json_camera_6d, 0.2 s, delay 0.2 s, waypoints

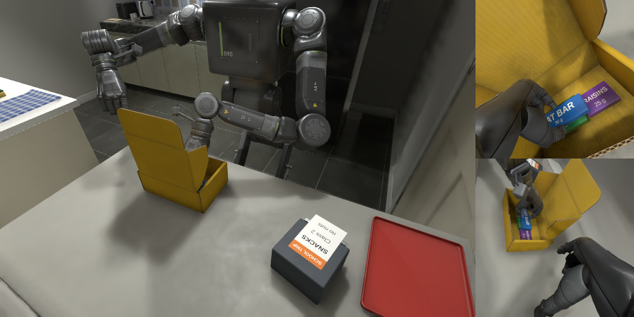R -349 -132 767, 3 79 61, 40 55 -73, 71, tips 15 -12 123, 15 106 124, 7 44 74, -10 40 66, -22 39 60. L -139 63 734, 3 79 62, 44 -56 70, 19, tips 15 -23 124, 15 -68 125, 7 -45 62, -10 -43 56, -22 -42 51. Base. Camera 537, -3 -79 -62
{"right": {"position": [-0.349, -0.132, 0.767], "rotation": [0.915, -0.268, 0.300, 0.401, 0.553, -0.731], "gripper": 0.071, "thumb": [0.015, -0.012, 0.123], "index": [0.015, 0.106, 0.124], "middle": [0.007, 0.044, 0.074], "ring": [-0.010, 0.040, 0.066], "little": [-0.022, 0.039, 0.060]}, "left": {"position": [-0.139, 0.063, 0.734], "rotation": [-0.896, -0.250, 0.366, 0.442, -0.563, 0.698], "gripper": 0.019, "thumb": [0.015, -0.023, 0.124], "index": [0.015, -0.068, 0.125], "middle": [0.007, -0.045, 0.062], "ring": [-0.010, -0.043, 0.056], "little": [-0.022, -0.042, 0.051]}, "base": [0.000, 0.000, 0.000]}

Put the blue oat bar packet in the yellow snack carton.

{"right": {"position": [-0.350, -0.131, 0.767], "rotation": [0.919, -0.264, 0.294, 0.394, 0.557, -0.731], "gripper": 0.071, "thumb": [0.015, -0.011, 0.123], "index": [0.015, 0.106, 0.124], "middle": [0.007, 0.044, 0.074], "ring": [-0.010, 0.040, 0.066], "little": [-0.021, 0.039, 0.060]}, "left": {"position": [-0.139, 0.065, 0.735], "rotation": [-0.897, -0.245, 0.369, 0.441, -0.560, 0.701], "gripper": 0.020, "thumb": [0.014, -0.022, 0.124], "index": [0.014, -0.070, 0.125], "middle": [0.007, -0.045, 0.062], "ring": [-0.010, -0.044, 0.055], "little": [-0.021, -0.041, 0.051]}, "base": [0.000, 0.000, 0.000]}
